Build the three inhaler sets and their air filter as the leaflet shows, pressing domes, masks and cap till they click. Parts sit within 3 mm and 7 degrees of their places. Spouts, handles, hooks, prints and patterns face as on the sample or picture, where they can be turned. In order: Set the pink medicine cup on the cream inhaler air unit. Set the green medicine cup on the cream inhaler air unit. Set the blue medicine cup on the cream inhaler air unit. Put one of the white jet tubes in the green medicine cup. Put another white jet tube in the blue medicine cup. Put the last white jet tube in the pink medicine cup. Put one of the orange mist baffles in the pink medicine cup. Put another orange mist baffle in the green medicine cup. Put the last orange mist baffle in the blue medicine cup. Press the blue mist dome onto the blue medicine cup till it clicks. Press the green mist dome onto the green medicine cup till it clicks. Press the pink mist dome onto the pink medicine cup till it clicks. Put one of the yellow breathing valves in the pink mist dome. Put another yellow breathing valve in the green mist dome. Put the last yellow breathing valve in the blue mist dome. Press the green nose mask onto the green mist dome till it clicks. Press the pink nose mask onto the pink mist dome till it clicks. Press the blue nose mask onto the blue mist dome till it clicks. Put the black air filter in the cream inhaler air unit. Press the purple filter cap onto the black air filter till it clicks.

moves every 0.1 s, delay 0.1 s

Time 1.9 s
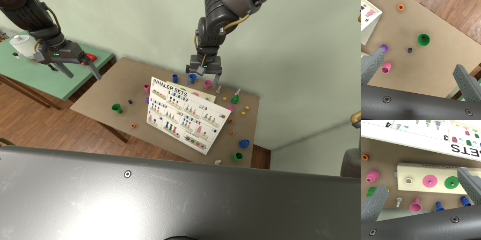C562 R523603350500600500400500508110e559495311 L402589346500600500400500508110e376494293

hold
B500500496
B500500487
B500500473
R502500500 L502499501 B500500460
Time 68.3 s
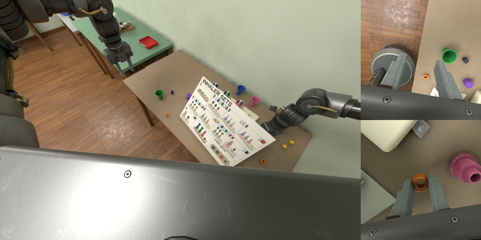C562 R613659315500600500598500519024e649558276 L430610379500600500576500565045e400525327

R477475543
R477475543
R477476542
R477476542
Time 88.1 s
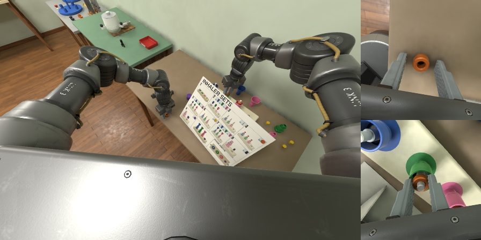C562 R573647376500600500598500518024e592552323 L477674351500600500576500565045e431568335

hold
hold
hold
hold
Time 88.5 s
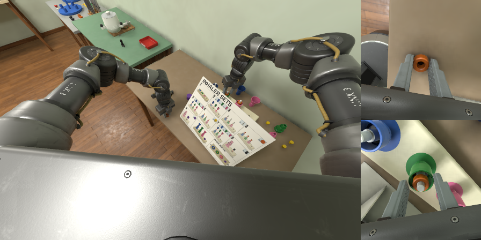C562 R573647376500600500598500518040e592552323 L478674351500600500576500565024e431568335

L500500499500500500494
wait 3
R500489500 L497491503
R501479498500500500516 L493482507
R505477487502500500500 L484477514
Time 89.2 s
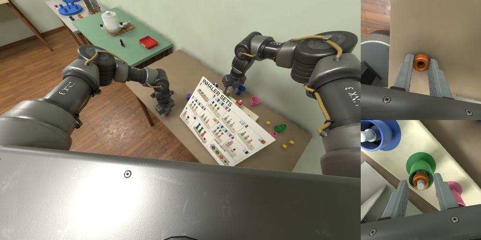C562 R573644376500600500598500518040e592551323 L477672351500600500576500565024e430567335

R510481474503500501500 L476477520
R515483464505500501500 L469475526
R517485459505500501500 L467474528
R518487456505500501500e550487469 L465474530
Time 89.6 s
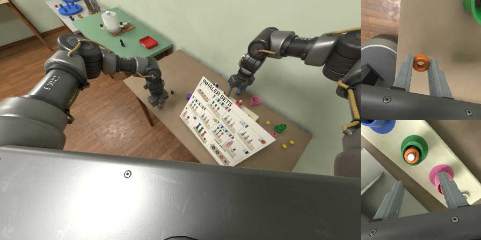C562 R577636365499600506598500518056e608544317 L466662360500600500576500565024e422560336

R517487456505500501500 L465474531
R517487456505500501500 L464473531e487477500
R517488457505500502500 L464473531
R516489459505500502500 L465473531
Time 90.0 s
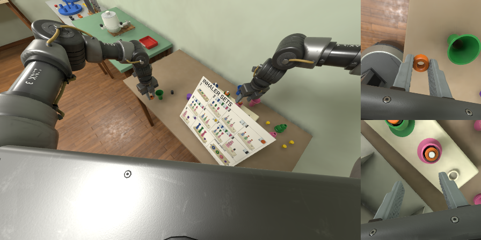C562 R585631348498599514598499518056e627540304 L452651372500600500576500565024e415551335

R514491463505500501500 L466474530
R511493471 L468476528
R508495479502500500500 L471479525
R505497489 L476484520
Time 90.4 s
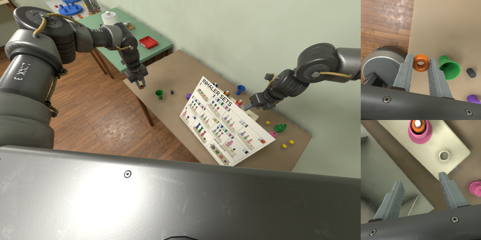C562 R590627334497598520598500518056e640539291 L438640384500600500576500565024e412545335

L483487515
L490493508
R500501500
hold
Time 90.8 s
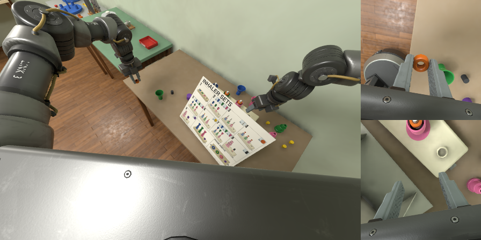C562 R591627332497598521598500518056e642539288 L432636389500600500576500565024e413542335

hold
hold
B500500497
B500500489
B500500476
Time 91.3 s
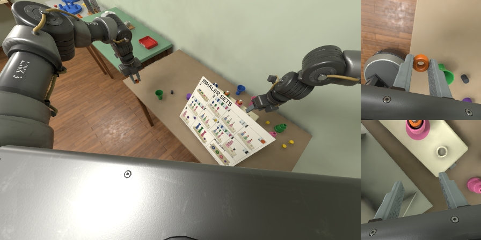C562 R591627332497598520598500518056e642539289 L432636389500600500576500565024e413542334

R501500499 L502499500 B500500463
R503500498 L504499500 B500500452
B500500443
B500500435
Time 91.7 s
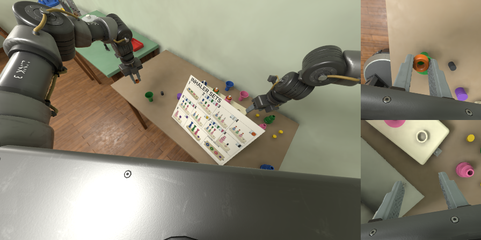C562 R592627332497598520598499517056e641539291 L433636390500600500576500565024e412542333

L501499500 B500500429
B500500426
R500500499 B500500424
B500500426
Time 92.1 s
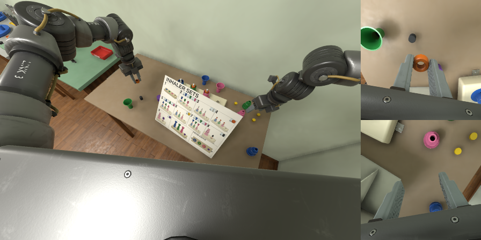C562 R592627332497598520598500518056e640539292 L433636390500600500576500565024e411543332

B500500427
B500500432
B500500439
B500500449
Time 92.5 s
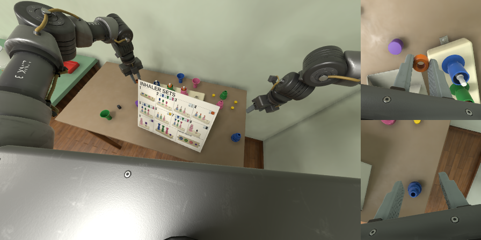C562 R591627332497598520598500518056e642539288 L433636390500600500576500565024e414543335

R498499500 L498500500 B500500458
R498499501500500500500 B500500469
L497500499 B500500482
hold
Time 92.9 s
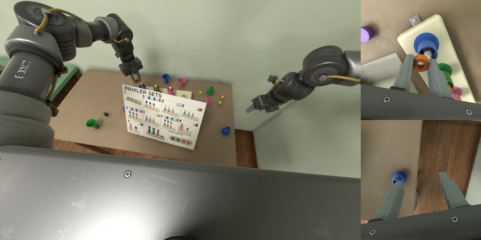C562 R591627332496598520598500518056e642539288 L432636390500600500576500565024e414542335

R498500500
L498501500
hold
hold
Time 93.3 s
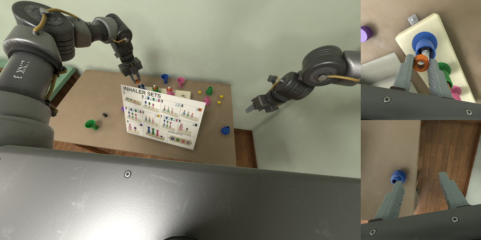C562 R591627332497598520598500518056e642539288 L432636389500600500576500565024e414542335

R501500500
hold
hold
L503504501
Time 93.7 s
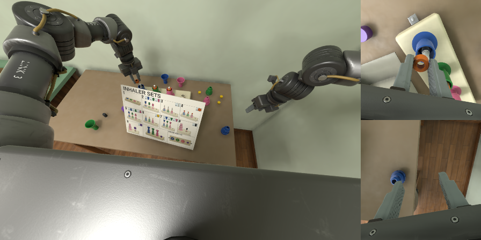C562 R591627332496598520598500518056e642539288 L432636389500600500576500565024e414543335

L507508502
L508511502
L505510502
L502509501
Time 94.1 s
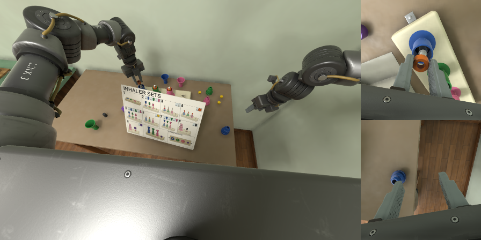C562 R591627332497598520598500518056e642539288 L434639390500600500576500565024e416545335

L500509500
L499511500
L499513500
L500512500
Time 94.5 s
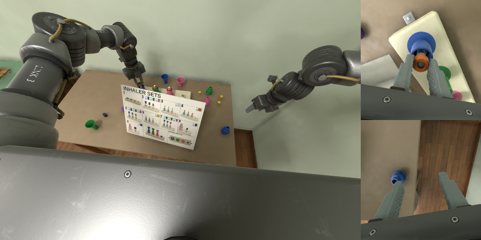C562 R591627332497598520598500518056e642539288 L435644391500600500576500565024e418548336

L501509500
L500505500
hold
hold
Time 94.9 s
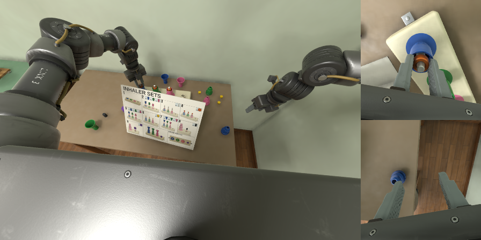C562 R591627332496598520598500518056e642539288 L434647390500600500576500565024e418551336

L500500500
hold
L500500500500500500516
hold
hold
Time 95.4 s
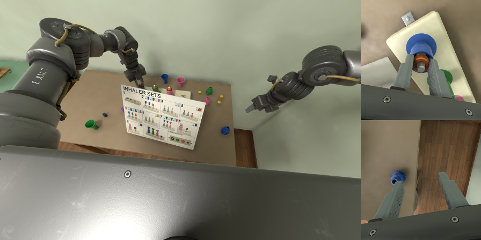C562 R591627332497598520598500518056e642539288 L434647390500600500576500565024e418551336

hold
hold
hold
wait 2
R494508497 L500488500
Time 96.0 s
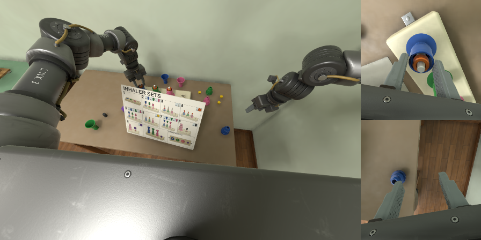C562 R591627332497598520598500518056e642539288 L434647390500600500576500565040e418551336

R487517495 L500476498
R481525492 L502466490
R477529491 L504463480
R473533489 L505459473
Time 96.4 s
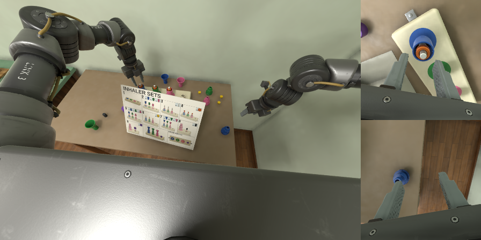C562 R586635330497598520598500518056e640543291 L435637388500600501576500565040e415545335

R471535489500501500500 L506457468
R473534489 L507456466e475465486
R476531490 L507455466
R481525492 L507454466e484464485
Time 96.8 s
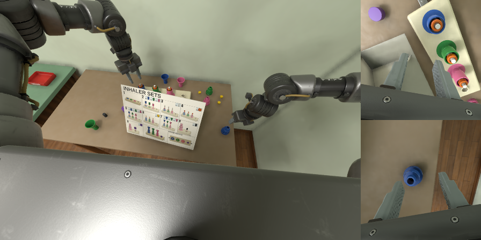C562 R574650325497598520599500517056e630555302 L438617374500600501576499565040e401528328

R486518494 L507456465e487463484
R492510497 L508462461e487467483
L509470455e488469482
L508477455e489474483
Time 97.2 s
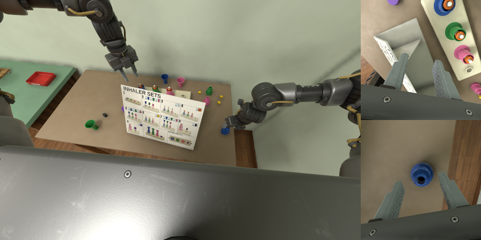C562 R570655323497598520599500517056e626560304 L441602358500600501576499565040e395514321

L508481458e491481486
L507486466e493488490
L505490475
L503495486
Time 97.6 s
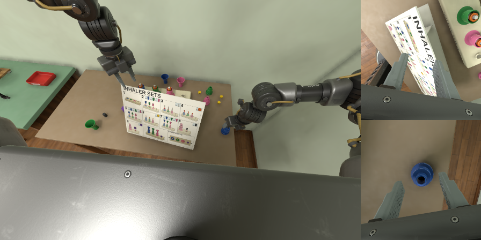C562 R570655324497598520599500517056e627560304 L444596345500600501576499565040e392508317

L501498495
hold
hold
R499511499e498506501
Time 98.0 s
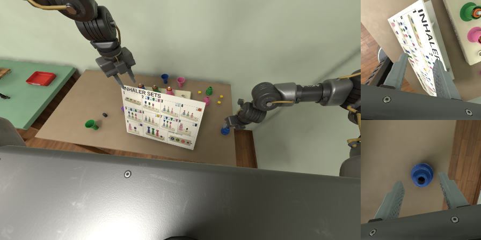C562 R570655324497598520599500517056e627560304 L444595343500600501576500565040e392507316

R499524498e497515500
R499534498
R500535499
R500523500
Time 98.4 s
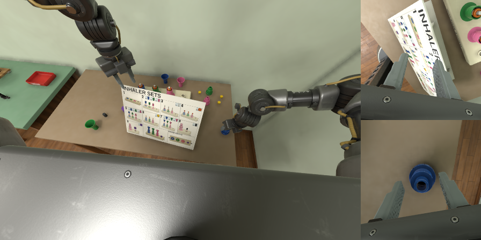C562 R569665323497598520599500517056e625565304 L444595343500600500576500565040e392507316

R500509500
R500500500 L500500499
R500499499501500500468
hold
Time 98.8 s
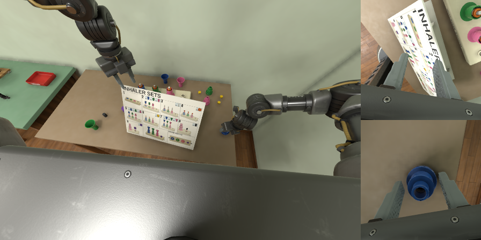C562 R569669323497598520599500517056e625569303 L444595343500600500576500565040e392507316

R500500500
hold
hold
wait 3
R498491505500501500500
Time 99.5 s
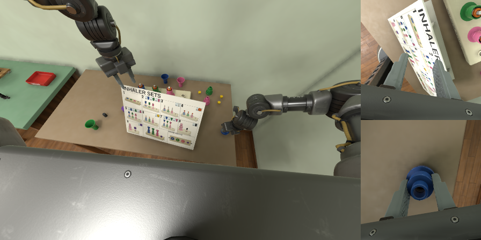C562 R569669323497598521599500517035e625569303 L444595343500600500576500565040e392507316

R496482511
R491479524500502500500
R487480534499503500500
R484480544500505500500
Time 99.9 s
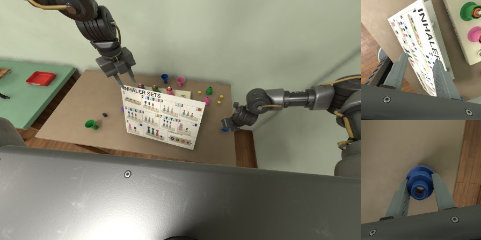C562 R567664328497598521599500515035e623566306 L444595343500600500576500565040e391507316

R483478548500505500500e472481522
R482477550500505500500
R482477550500505500500
R482477550501505500500
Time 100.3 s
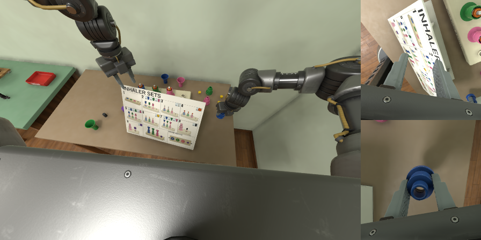C562 R561655346498598520600500508035e613558314 L444595343500600500576500565040e392507316

R482477550501504499500
R482477549501504499500
R482477550500505500500
R482477550500505500500
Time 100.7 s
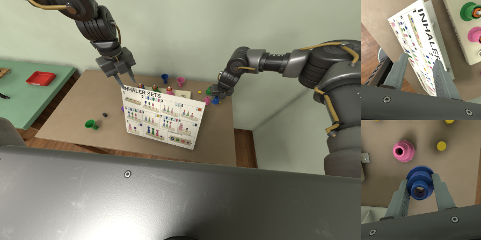C562 R552645370500598521600500501035e594552323 L444595343500600500576500565040e392507316

R483478549501505500500
R484480545501504500500
R487482541501504500500
R489485533501503499500
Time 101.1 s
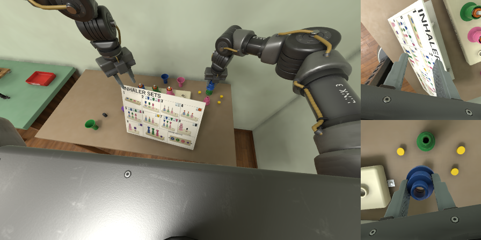C562 R546637387501598520600500495035e579550326 L444595343500600500576500565040e392507316

R492488525501503499500
R495493514
hold
hold
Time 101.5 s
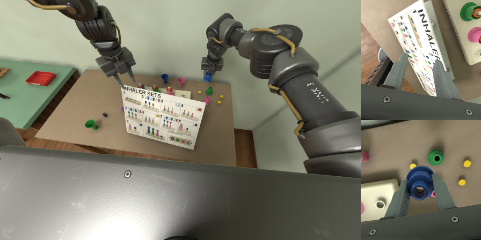C562 R542632397502598521600500492035e561550327 L444595343500600500576500565040e392507316

hold
hold
R500500500
B500500501
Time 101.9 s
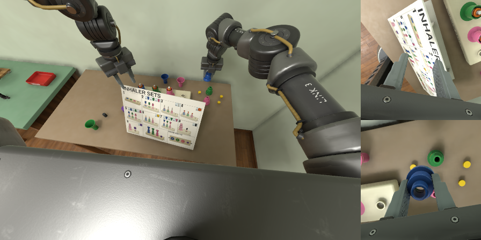C562 R542632397502598521600500491035e560550327 L444595343500600500576500565040e391507316

B500500507
B500500519
R499500500 B500500533
L497500499 B500500546
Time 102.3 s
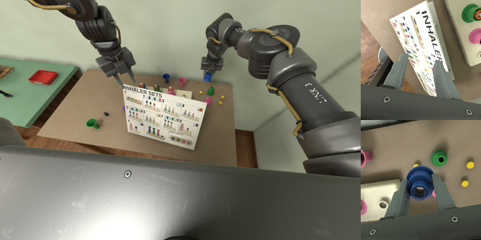C562 R542632397502598521600500491035e560550327 L444595343500600500576500565040e391507316

R496499500 B500500555
B500500564
R498499499 B500500569
B500500574
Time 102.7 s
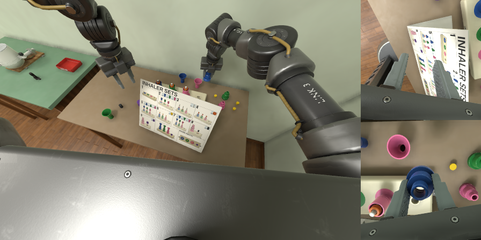C562 R542632398502598521600499492035e559550327 L444595342500600500576500565040e392507316

B500500575
L499500499 B500500571
B500500568
B500500561
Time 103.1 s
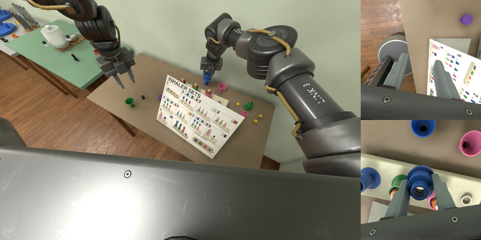C562 R541632398502598521600499491035e557550328 L444595342500600500576500565040e389507313

B500500552
R502500500500500501500 L502499499 B500500540
R503500500 L503499500 B500500529
R503500500 B500500515
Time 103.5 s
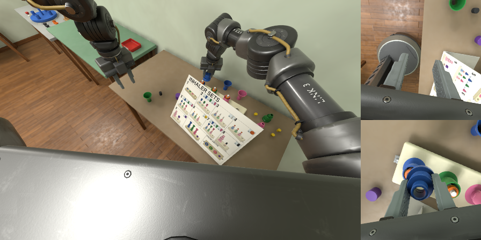C562 R541632398502598521600499491035e560550327 L444595342500600500576500565040e392507316

R503500500 L503500501
hold
L502499500
hold
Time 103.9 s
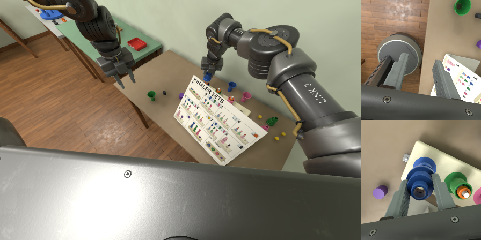C562 R542632398502598521600500491035e560550327 L444595343500600500576500565040e392507316

hold
hold
hold
hold
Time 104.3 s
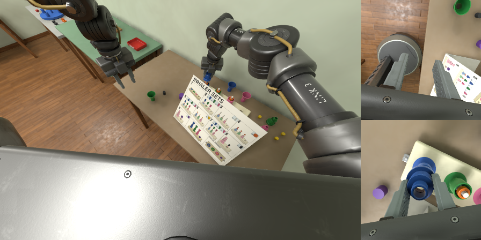C562 R542632398502598521600500491035e560550327 L444595343500600500576500565040e392507316

R502508500
R503516499
R501520499
R501517500
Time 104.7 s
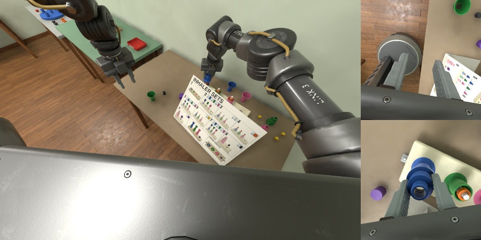C562 R542635397502598521600500491035e560552327 L444595343500600500576500565040e392507316

R500516500
R500514500
R500512500
R500509500
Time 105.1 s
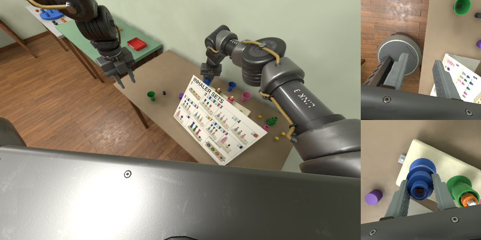C562 R543642397502598521600500491035e558557326 L444595343500600500576500565040e392507316

R500505500
hold
hold
R500506500
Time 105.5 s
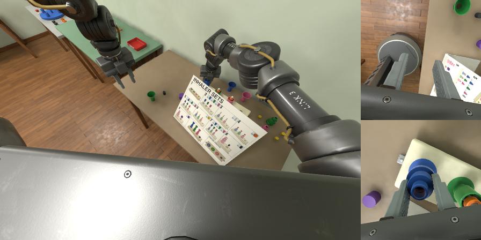C562 R542644398502598521600500491035e557559326 L444595343500600500576500565040e392507316

R500511501
R500514501
R500517501
hold
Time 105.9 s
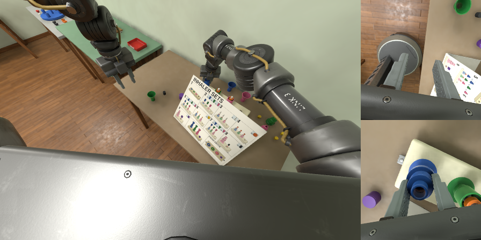C562 R543645399502598521600500491035e554561327 L444594343500600501576499565040e392507318

R501515501
R501510501
R501503500
R500497500
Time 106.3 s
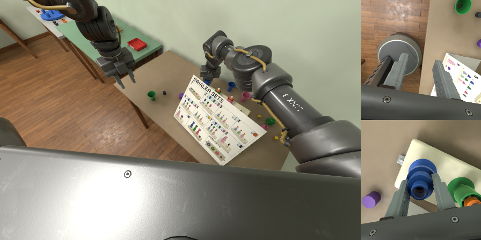C562 R543645399502598521600500491035e554561327 L444595343500600501576499565040e392508318

R500492500
R500491499
hold
hold
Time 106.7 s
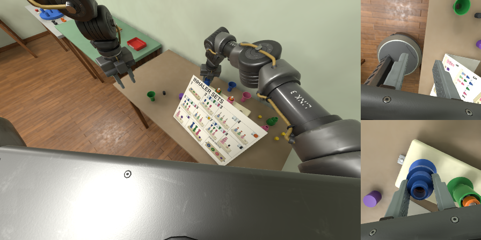C562 R542643397502598520600500492035e557558326 L444595342500600500576500565040e392507316

hold
hold
R500505500
R500508499500500500516
